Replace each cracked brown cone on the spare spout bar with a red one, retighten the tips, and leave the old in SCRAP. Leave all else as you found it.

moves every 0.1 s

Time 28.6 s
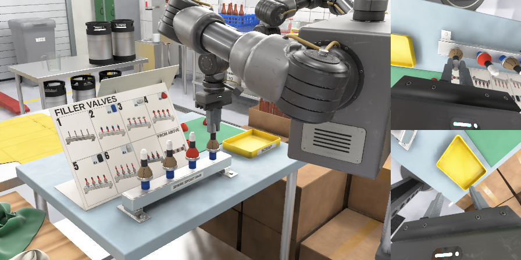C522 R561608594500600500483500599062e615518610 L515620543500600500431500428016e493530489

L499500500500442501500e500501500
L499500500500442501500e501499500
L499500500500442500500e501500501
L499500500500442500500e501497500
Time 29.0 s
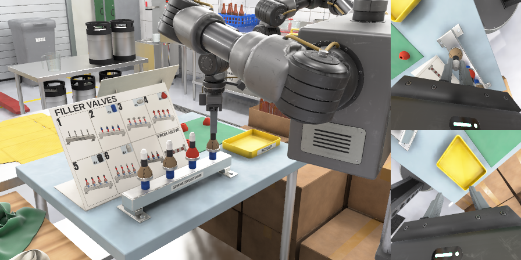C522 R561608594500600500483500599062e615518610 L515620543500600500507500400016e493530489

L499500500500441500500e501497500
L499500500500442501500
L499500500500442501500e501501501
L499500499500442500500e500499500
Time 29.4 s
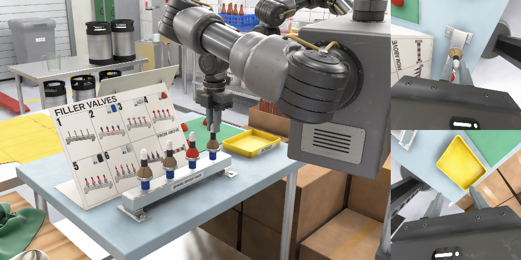C522 R561608594500600500483500599062e615518610 L515620543500600500579500438016e493531490

L499500499500442500500e501497500
L499500499500442500500e501497500
L499500499500442500500
L499500499500442500500e497508500
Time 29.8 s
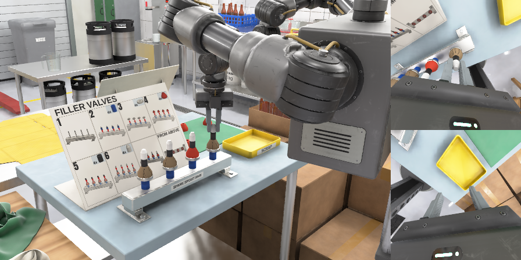C522 R561608594500600500483500599062e615518610 L515620543500600500599500516016e493530490

L499500499500446500500
L499500499500465500500
L500500499500486500500
hold
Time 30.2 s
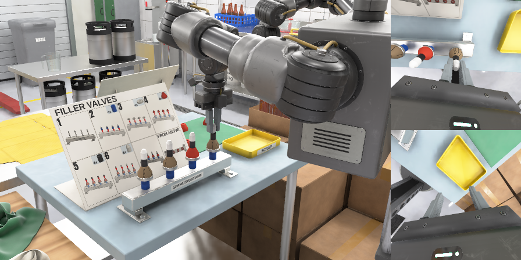C522 R561608594500600500483500599062e615518610 L515620543500600500583500555016e492534489

hold
L500501499500523500515
L500501499500546500509e505488501
L500502499500557500500
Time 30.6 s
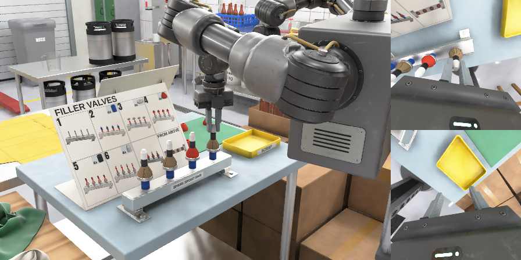C522 R561608594500600500483500599062e615518610 L514620543500600500599500517023e493531490

L499503499500558500500
L499502500500557500500
L500502500500556500500e508485501
L501502500500557500500
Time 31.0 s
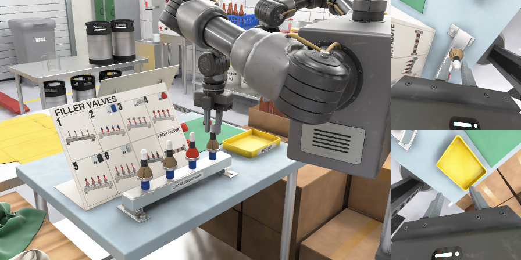C522 R560608594500600500483500599062e615518610 L514621543500600500580500440025e495526490

L501501500500558500500
L500501500500557500500
L499502500500556500500e503496501
L500502499500556500500e499501500
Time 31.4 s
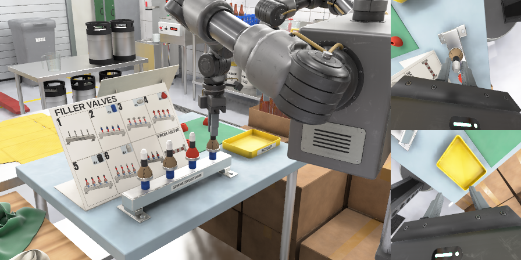C522 R561608594500600500483500599062e615518610 L514622543500600500510500401025e498522490

L500502499500557499500e497505500
L500502500500557500500
L500502500500557500500e501501501
L500501500500557500500e498504500
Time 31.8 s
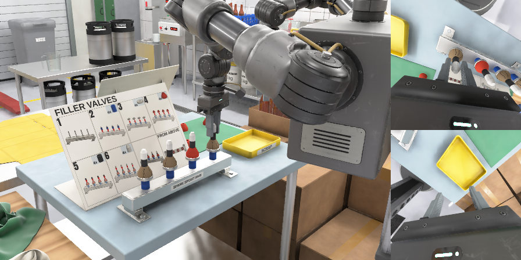C522 R561608594500600500483500599062e615518610 L515623543500600500434500425025e498523491

L500502500500557500500e497506500
L499502500500557500500
L500502500500556500500e500502501
L500501499500557500500e498503500
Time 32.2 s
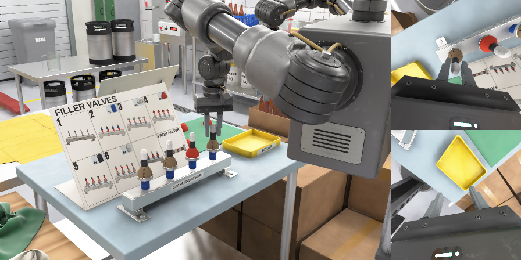C522 R560608594500600500483500599062e615518610 L514624543500600500401500485025e498524491

L500502499500557500500e498504500
L500502500500557500500e499502500
L500502500500557499500e500502501
L500502500500557499500e500502501
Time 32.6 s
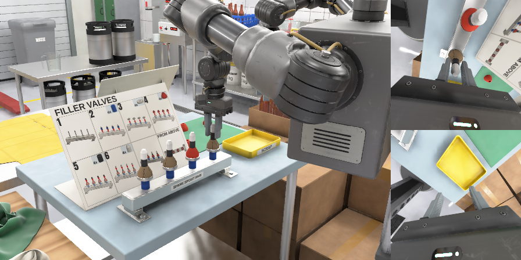C522 R561608594500600500483500599062e615518610 L514625543500600500429500571025e497525491

L500502500500557500500e500503501
L500502500500556500500e499505501
L500502499500553500500
L500501499500534500500
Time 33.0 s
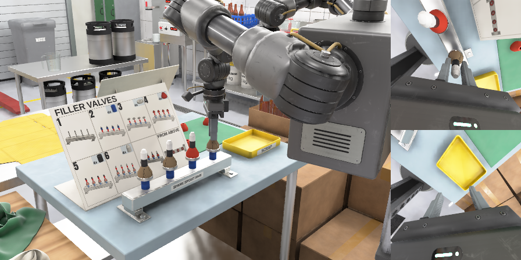C522 R560608594500600500483500599062e615518610 L514625543500600500497500600025e497525491

hold
hold
L500500500500500500483
hold
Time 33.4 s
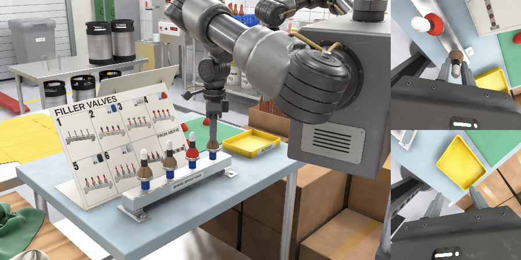C522 R561608594500600500483500599062e615518610 L514625543500600500503500600021e498524491

hold
hold
hold
hold
L500500500500477500500
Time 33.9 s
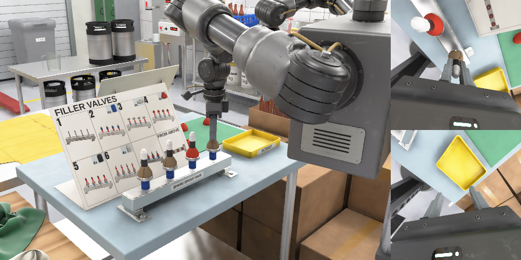C522 R561608594500600500483500599062e615518610 L514625543500600500503500600017e498524491

L500500500500454500500
L500500500500443500500
L500500500500443500500
L500500500500443500500
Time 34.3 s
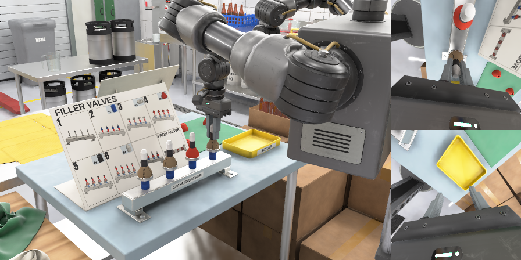C522 R561608594500600500483500599062e615518610 L514625543500600500429500570017e495530491

L500500500500443500500
L500500500500443500500
L500500500500443500500e498507500
L499500501500443501500e502498501
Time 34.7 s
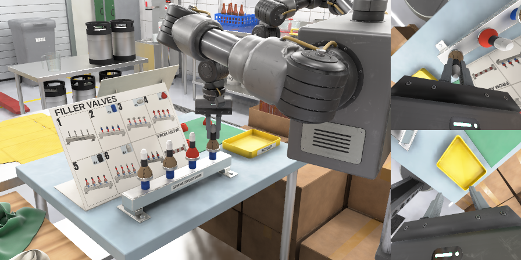C522 R561608594500600500483500599062e615518610 L515625543500600500400500496017e493535490

L499500501500442501500
L499500501500443500500e500500500
L499500501500444500500
L499500500500444501500e501497500
